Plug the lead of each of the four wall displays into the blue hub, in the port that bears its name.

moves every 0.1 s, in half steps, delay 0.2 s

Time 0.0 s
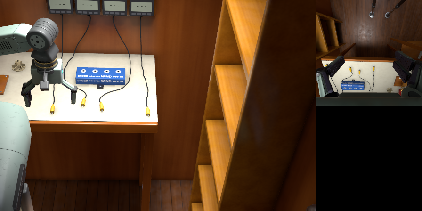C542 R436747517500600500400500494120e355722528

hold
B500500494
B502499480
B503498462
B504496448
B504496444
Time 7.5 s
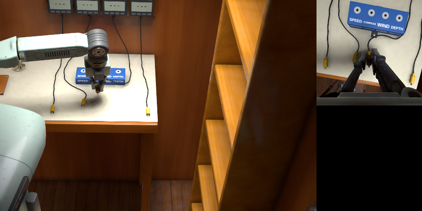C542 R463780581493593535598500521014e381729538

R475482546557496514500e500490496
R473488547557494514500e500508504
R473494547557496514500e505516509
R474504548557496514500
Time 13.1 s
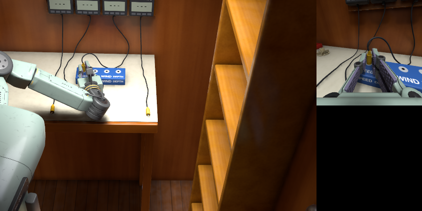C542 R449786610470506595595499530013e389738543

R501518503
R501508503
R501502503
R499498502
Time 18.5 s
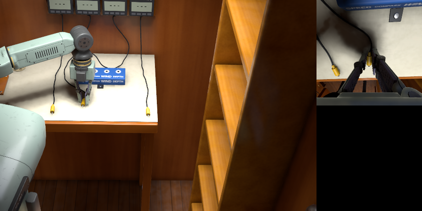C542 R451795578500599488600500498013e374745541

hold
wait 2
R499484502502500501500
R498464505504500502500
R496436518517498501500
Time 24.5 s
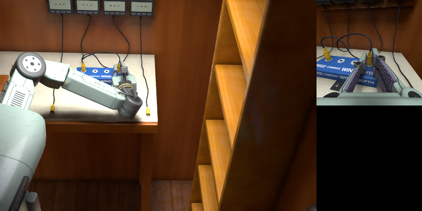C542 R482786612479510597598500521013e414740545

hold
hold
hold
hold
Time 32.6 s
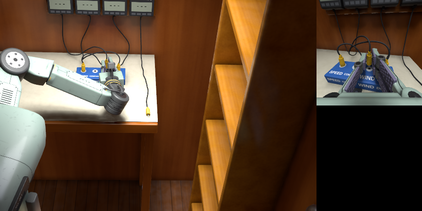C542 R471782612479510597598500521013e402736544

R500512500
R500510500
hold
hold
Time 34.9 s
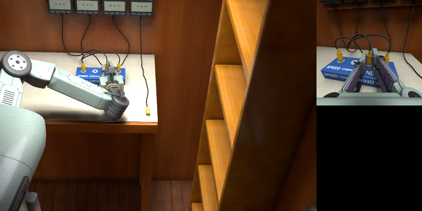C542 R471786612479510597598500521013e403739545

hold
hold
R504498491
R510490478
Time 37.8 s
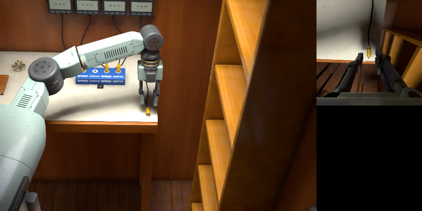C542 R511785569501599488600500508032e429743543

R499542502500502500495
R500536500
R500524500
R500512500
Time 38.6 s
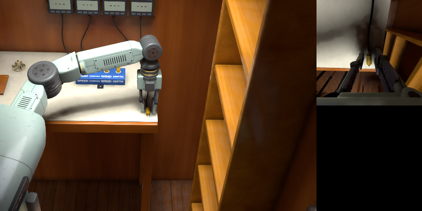C542 R511795569501599488600499507028e427748544

hold
R500502500
hold
hold
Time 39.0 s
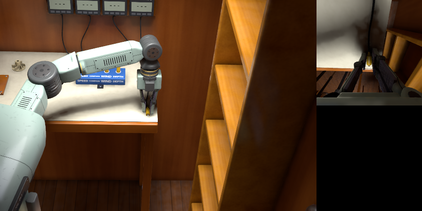C542 R511795569501599488600500507014e427748544

hold
hold
R499486502
R497468507504498500500
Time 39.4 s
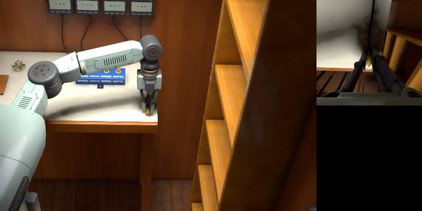C542 R511795569501599488600500507013e427748544

R487442520520498500500
R476426535536496503500
R467422544549496504500
R461430548555496505500
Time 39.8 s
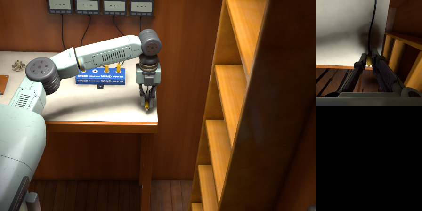C542 R509789571501600494600500508013e426744544

R456440550558496506500
R453444551558494508500e456452487
R450452552558494508500e456478496
R446458553558494508500e452490499
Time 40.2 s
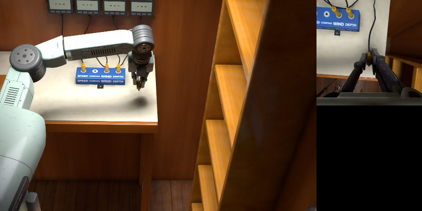C542 R500773582496593537599500511013e416730541

R439468549558496508500e448500503
R434474545557496510500e447498501
R426490537557494510500e445508502
R421504530557494510500e444518503
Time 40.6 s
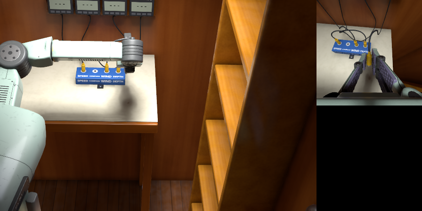C542 R488764593490569572599500515013e406727541

R419524525559494511500e451518502
R423538520557494510500
R436554522548496510500e488510503
R446562528536496507500e499516506
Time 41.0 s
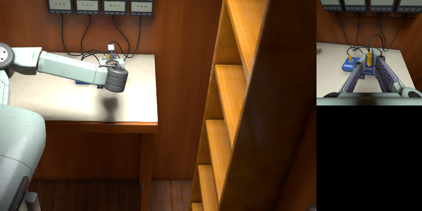C542 R471767599482532593598500519013e394729541

R462552536520498504500
R476536540
R486518536
R491510529
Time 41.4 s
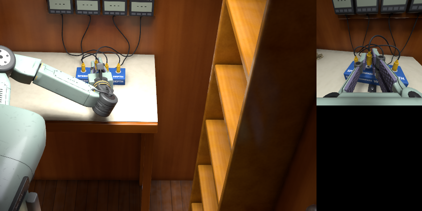C542 R461778606480510597598500521013e392733542

R496504520
R496502509
hold
hold
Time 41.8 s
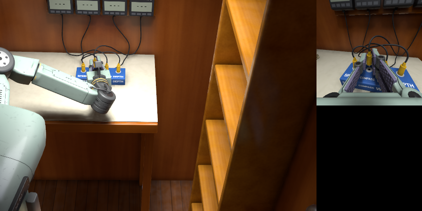C542 R459780611479510597598500521013e391735542

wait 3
R503508499
R503514499502500501500
R502516501
R502514501
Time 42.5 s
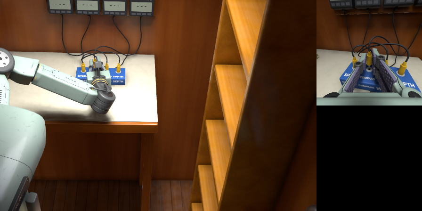C542 R459781611480510597598500521013e391735543

R501512498
R500512500
R500510500
hold
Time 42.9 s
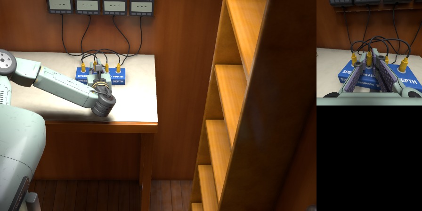C542 R459784611479509597598500521013e392737543

hold
R500514500
R500522500
R500526500
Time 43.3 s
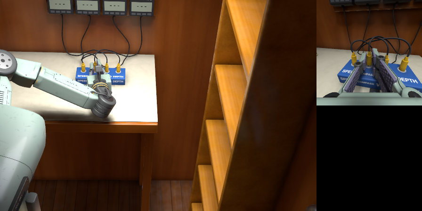C542 R459784611479509597598500521013e392738544

R500528500
R500522500
hold
R502522501494500499500
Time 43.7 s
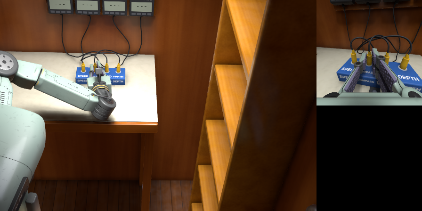C542 R459786611479507598598500521013e393740544

hold
hold
R500514500
R500508500
R500502500e499490497
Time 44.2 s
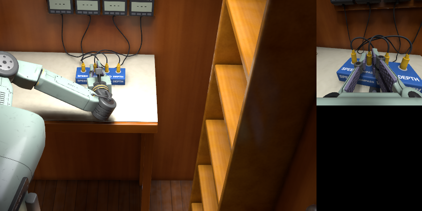C542 R459786611479507597598499521013e393740544

R502498501e499488497
hold
hold
R501498498500500500519
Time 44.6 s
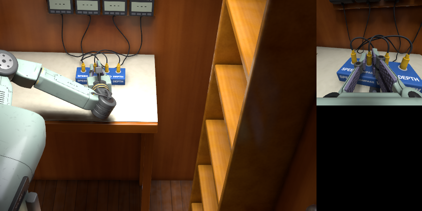C542 R459786611479509597598500521013e393738544

hold
R500498500
hold
hold
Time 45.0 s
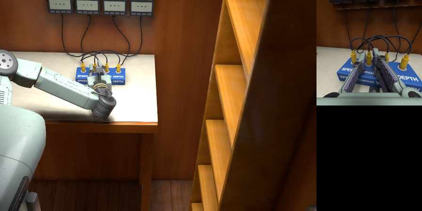C542 R460786611479510597598500521018e393738544

hold
R501496492
R504490480
R509474460500500500507
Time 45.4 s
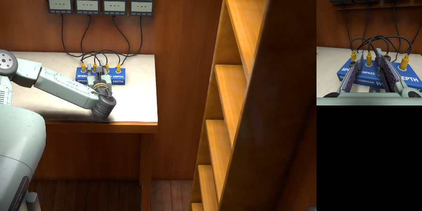C542 R460786611479510597598500521032e393738544

R513454440
R515436426500500500526
R515428426
R513436440500498500516e511460485
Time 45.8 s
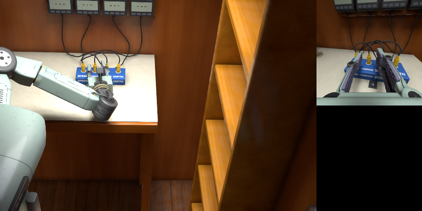C542 R462778601480510597598500521042e393735543

R510452458
R506474476
hold
hold
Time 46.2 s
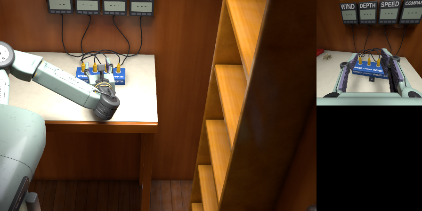C542 R464767590479510597598500521062e394727540

hold
R500500500
hold
hold
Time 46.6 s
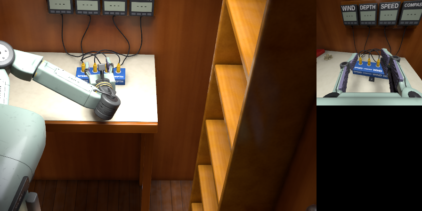C542 R464766589479510597598500521062e394726540

hold
hold
hold
hold
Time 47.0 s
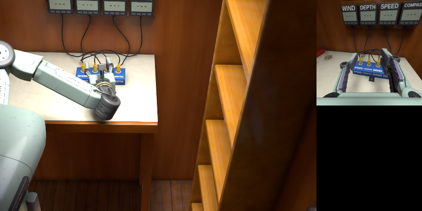C542 R464766589479510597598500521062e394726540

done
